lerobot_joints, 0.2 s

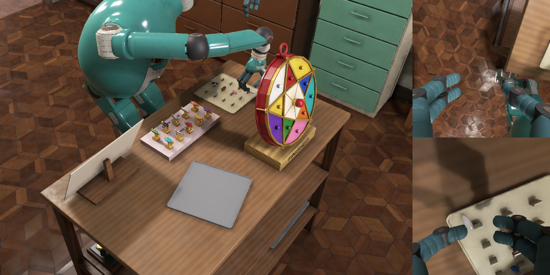R joints 128 18 -92 60 -73 89 3, 526 75 36, -7 -14 -99, -44 -88 16, 33, tips 0 -27 129, 12 23 131, -12 23 131. L joints 111 115 -57 121 -62 102 -50, 362 379 211, 0 -1 -100, 2 -100 1, 60, tips 0 39 145, 12 -38 146, -12 -38 146. Torso joints 366. Base. Camera 1063 -1255 1090, -35 64 -68, 87 50 2
{"right_j1.pos": 127.9, "right_j2.pos": 18.4, "right_j3.pos": -91.6, "right_j4.pos": 60.3, "right_j5.pos": -73.2, "right_j6.pos": 89.0, "right_j7.pos": 3.4, "right_grip.pos": 26, "right_thumb_x.pos": 0.0, "right_thumb_y.pos": -26.7, "right_thumb_z.pos": 129.0, "right_index_x.pos": 11.5, "right_index_y.pos": 23.1, "right_index_z.pos": 131.1, "right_middle_x.pos": -11.5, "right_middle_y.pos": 23.3, "right_middle_z.pos": 130.9, "left_j1.pos": 110.6, "left_j2.pos": 114.7, "left_j3.pos": -57.2, "left_j4.pos": 121.3, "left_j5.pos": -61.8, "left_j6.pos": 102.2, "left_j7.pos": -50.0, "left_grip.pos": 47, "left_thumb_x.pos": 0.0, "left_thumb_y.pos": 38.6, "left_thumb_z.pos": 145.4, "left_index_x.pos": 11.5, "left_index_y.pos": -38.4, "left_index_z.pos": 146.4, "left_middle_x.pos": -11.5, "left_middle_y.pos": -38.0, "left_middle_z.pos": 146.2, "t1.pos": 365.7, "forward.pos": 0.0, "left.pos": 0.0, "turn_left.pos": 0.0}

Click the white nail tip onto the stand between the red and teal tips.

{"right_j1.pos": 127.5, "right_j2.pos": 19.4, "right_j3.pos": -91.6, "right_j4.pos": 60.3, "right_j5.pos": -71.2, "right_j6.pos": 87.4, "right_j7.pos": 20.1, "right_grip.pos": 20, "right_thumb_x.pos": 0.0, "right_thumb_y.pos": -23.7, "right_thumb_z.pos": 130.0, "right_index_x.pos": 11.5, "right_index_y.pos": 18.1, "right_index_z.pos": 131.1, "right_middle_x.pos": -11.5, "right_middle_y.pos": 18.3, "right_middle_z.pos": 130.9, "left_j1.pos": 110.6, "left_j2.pos": 114.7, "left_j3.pos": -57.2, "left_j4.pos": 121.3, "left_j5.pos": -61.8, "left_j6.pos": 102.2, "left_j7.pos": -49.9, "left_grip.pos": 48, "left_thumb_x.pos": 0.0, "left_thumb_y.pos": 39.3, "left_thumb_z.pos": 145.3, "left_index_x.pos": 11.5, "left_index_y.pos": -38.3, "left_index_z.pos": 146.4, "left_middle_x.pos": -11.5, "left_middle_y.pos": -38.7, "left_middle_z.pos": 146.3, "t1.pos": 365.7, "forward.pos": 0.0, "left.pos": 0.0, "turn_left.pos": 0.0}
